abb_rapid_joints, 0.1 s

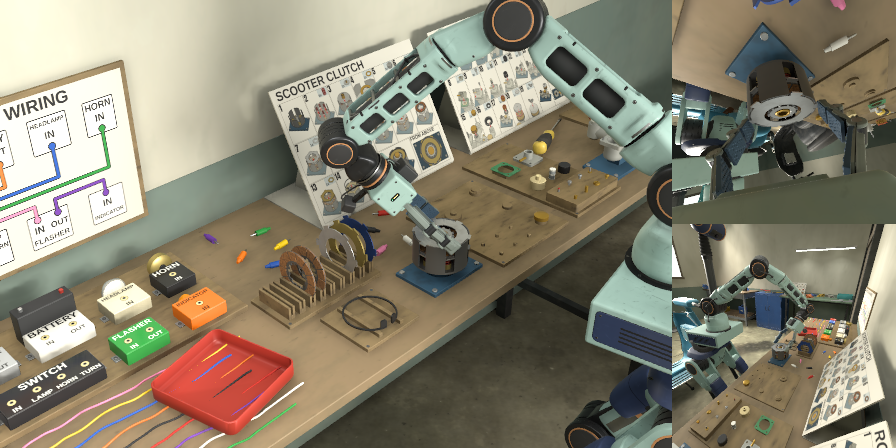R joints -3 50 23 88 -34 89 -11, 440 26 918, -44 -52 -73, 77 -64 0, 108. Torso joints 354. Base. Camera -227 1211 1778, 52 -67 -53, -80 -60 -2
MoveAbsJ [-2.8,49.9,22.6,87.7,-34.3,89.2,-11.4], vmax, fine, tool0;
g_MoveTo 108.4;
Set_torso [354.3];
Set_base [0.0,0.0,0.0];

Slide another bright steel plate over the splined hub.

MoveAbsJ [-3.0,51.0,22.2,87.7,-34.6,88.0,-10.9], vmax, fine, tool0;
g_MoveTo 104.4;
Set_base [-0.1,-0.2,0.0];
